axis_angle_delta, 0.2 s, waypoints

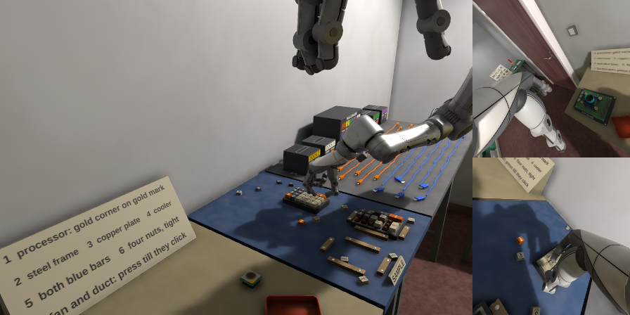R 356 -502 50, -1 1 -100, 81 -59 -1, 10, tips 17 32 122, 18 71 124, 7 46 80, -11 43 71. L 673 47 521, 0 0 -100, -100 0 0, 104, tips 9 10 133, 25 -112 135, 6 -113 135, -11 -113 131. Base. Camera 874 288 542, -28 -89 -36, -95 32 -4

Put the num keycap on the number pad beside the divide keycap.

right position: 3.0 -4.8 0.1; rotation: -0.02 -0.05 1.00 8.0; gripper: 1.1; thumb: -0.1 0.0 0.0; index: 0.0 0.0 0.0; middle: 0.0 0.0 0.0; ring: 0.0 0.0 -0.1
left position: 0.0 0.0 0.0
base: 0.0 0.0 0.0
